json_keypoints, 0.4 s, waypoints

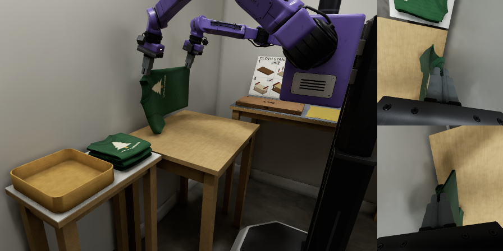R 660 -190 1027, 29 0 -96, -96 0 -29, 4. L 658 159 1026, 28 0 -96, 96 0 28, 4. Base. Camera 27 920 1149, 46 -82 -34, -87 -50 4
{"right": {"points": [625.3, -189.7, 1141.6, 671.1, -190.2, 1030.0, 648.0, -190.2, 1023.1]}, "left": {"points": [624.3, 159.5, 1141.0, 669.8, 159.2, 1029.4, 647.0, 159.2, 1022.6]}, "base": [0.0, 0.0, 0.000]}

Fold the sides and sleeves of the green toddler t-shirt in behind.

{"right": {"points": [585.7, -189.7, 1126.9, 634.1, -190.3, 1016.4, 611.4, -190.4, 1009.1]}, "left": {"points": [584.2, 159.7, 1126.1, 633.4, 159.3, 1016.0, 610.5, 159.4, 1008.5]}}
